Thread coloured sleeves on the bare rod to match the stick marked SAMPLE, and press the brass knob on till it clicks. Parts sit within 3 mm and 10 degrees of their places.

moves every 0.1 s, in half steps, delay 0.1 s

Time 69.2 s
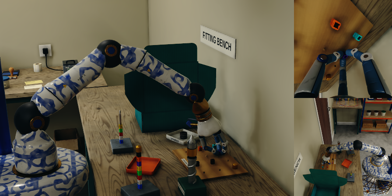C517 R562667628538592510589461524010t500492647i514508647m486507647e466573622

Ri497498500m504498500
Rt500498500i496498499
Ri496498499m504498499
Ri496498499m505498498
Rt500499500i496499499
Rt500500501m504499498
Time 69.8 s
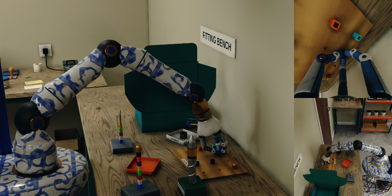C517 R562667628538592510589461524008t500491646i513506648m488506647e466573622

Rt500501501
hold
Rt500501500
Rt500500499
hold
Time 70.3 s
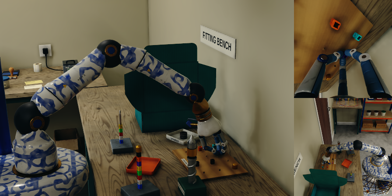C517 R562667628538592510589461524007t500492647i512507648m488506647e466573622

R500500500
R500492500t500500499
R500478500
R494454501e482480505
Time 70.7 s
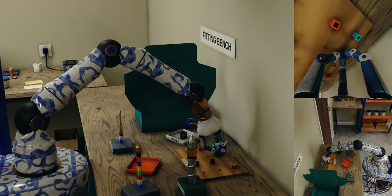C517 R562665628538592510589461525008t500492646i513506648m488506647e465572622

R485434504e471468507
R464422509e452450506
R447416514501502498500e436436504
R429420519
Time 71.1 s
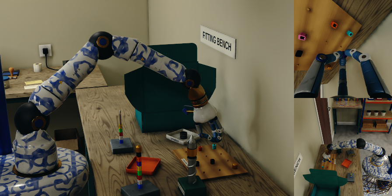C517 R555650630539592511588460524008t500492646i513506648m488506647e455562623

R416428522501502498500
R410440525499502497500
R404448526499502497500
R401454527501504498500
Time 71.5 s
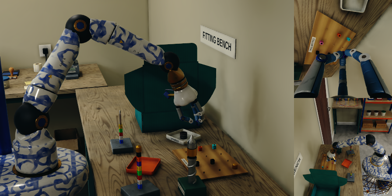C517 R536636635541590511588457522008t500492646i513506648m488506647e436548621

R399460527
R397464529
R396468530499502502500e413468467
R395472529498504503500
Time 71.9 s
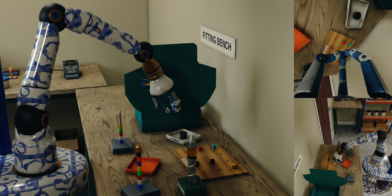C517 R518629640542590512588457521008t500492646i513506648m488506647e422540616

R395474529498504506500
R395478529
R393484528498502506500
R392492530498502506500e536490367
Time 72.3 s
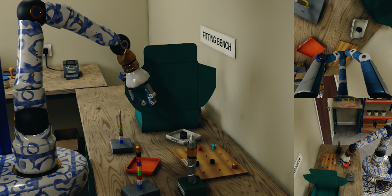C517 R492624647539592511590460519008t500492646i513506648m488506647e408534596

R396496528e545500393
R404496526499504502500e524504434
R410504525
R436514519
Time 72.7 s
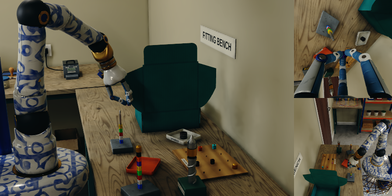C517 R472625652537592509591462517008t500492646i513506648m488506647e415534580

R464518509
R485512504
R494504501
hold
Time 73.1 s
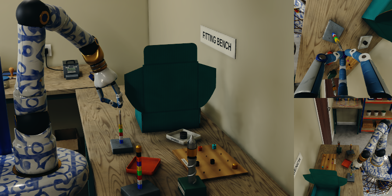C517 R467627653537593509591462518008t500492646i513506648m488506647e414534581

hold
R502506501503498502500
R503514499504496505500
R501518498502496504500
